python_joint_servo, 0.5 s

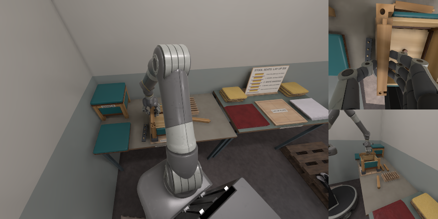R joints 21 32 12 108 -25 48 101, 569 -113 245, -1 -3 -100, -43 -90 3, 26, tips 0 -27 175, 30 22 178, 0 22 177, -30 23 177. Torso joints 863. Base. Head -32 49. Camera 7 116 970, 56 -34 -75, -52 -85 0
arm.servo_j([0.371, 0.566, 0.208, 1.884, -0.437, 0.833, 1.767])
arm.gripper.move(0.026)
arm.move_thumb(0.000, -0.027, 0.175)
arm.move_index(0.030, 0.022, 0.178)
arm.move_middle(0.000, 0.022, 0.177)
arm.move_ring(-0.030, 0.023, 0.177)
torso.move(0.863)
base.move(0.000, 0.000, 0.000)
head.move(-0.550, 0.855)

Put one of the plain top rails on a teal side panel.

arm.servo_j([0.371, 0.588, 0.208, 1.884, -0.440, 0.809, 1.782])
arm.gripper.move(0.027)
arm.move_thumb(0.000, -0.029, 0.175)
arm.move_index(0.030, 0.024, 0.178)
arm.move_middle(0.000, 0.024, 0.178)
arm.move_ring(-0.030, 0.025, 0.177)
head.move(-0.547, 0.855)
